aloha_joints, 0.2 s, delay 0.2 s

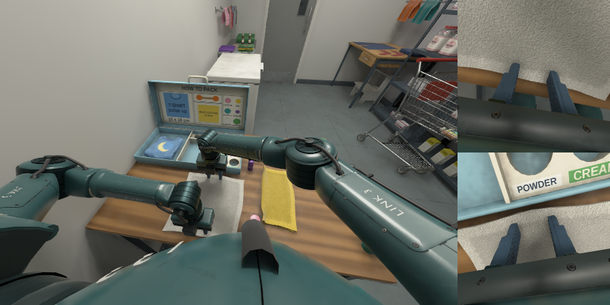R joints 76 -17 -107 45 -94 71 66, 488 125 24, 7 -1 -100, -1 -100 1, 40. L joints 59 44 -97 130 -126 84 89, 272 135 22, 0 0 -100, 0 -100 0, 40. Torso joints 425. Base. Head 8 45. Camera 110 11 555, 70 10 -71, 14 -99 0
[1.023, 0.772, -1.685, 2.270, -2.199, 1.465, 1.553, 0.36, 1.335, -0.302, -1.874, 0.779, -1.639, 1.231, 1.146, 0.37, 0.425, 0.000, 0.000, 0.000, 0.140, 0.785]

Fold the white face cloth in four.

[1.017, 0.770, -1.688, 2.263, -2.208, 1.458, 1.551, 0.36, 1.326, -0.308, -1.877, 0.762, -1.641, 1.224, 1.138, 0.37, 0.425, 0.000, 0.000, 0.000, 0.142, 0.785]
